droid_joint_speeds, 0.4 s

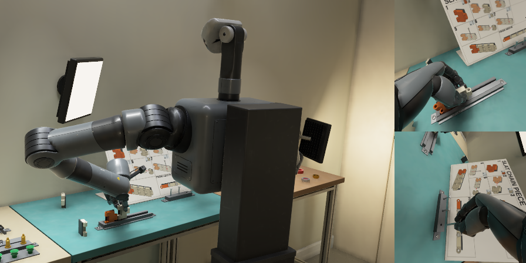R joints 23 46 -24 98 60 -59 -47, 636 -242 934, 34 -15 -93, 38 92 -1, 0, tips 17 39 123, 24 53 124, 6 55 125, -13 41 60. L joints 39 74 -84 128 2 -46 116, 477 128 902, 6 -35 -93, -99 -11 -2, 13, tips 17 -32 123, 25 -62 124, 6 -61 125, -13 -42 56. Torso joints 728. Camera -1004 782 1504, 82 -53 -19, -53 -84 6

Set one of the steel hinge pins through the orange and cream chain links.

[0.00, 0.00, 0.00, -0.01, 0.00, 0.00, 0.00, 1.00, 0.000, 0.000, 0.000, 0.000, 0.000, 0.000, 0.000, 0.000, 0.000, 0.000, 0.000, 0.000, -0.01, -0.06, -0.06, -0.11, -0.10, 0.05, 0.07, 1.00, 0.000, 0.000, 0.000, 0.000, 0.000, 0.000, 0.000, 0.000, 0.000, 0.000, 0.000, 0.000, 0.002]
